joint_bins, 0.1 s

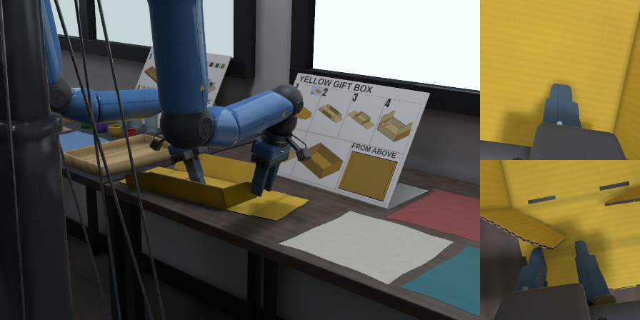R joints 3 -3 98 15 -97 -94, 414 -173 55, -1 26 -96, 100 5 0, 34. L joints -18 0 87 21 -79 -72, 421 24 19, 2 -38 -93, -100 -6 0, 0. Torso joints 757. Base. Camera -770 -973 553, 77 56 -29, 59 -81 1

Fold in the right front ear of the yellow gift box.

128 128 128 128 128 128 92 128 128 128 128 128 128 0 128 128 128 128
